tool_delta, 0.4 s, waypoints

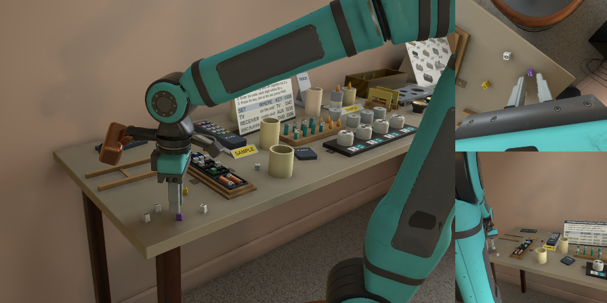R -93 430 729, 0 100 0, -7 0 -100, 23. Camera 470, 1 39 92, 100 -3 0

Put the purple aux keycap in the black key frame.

R504501518500500501500
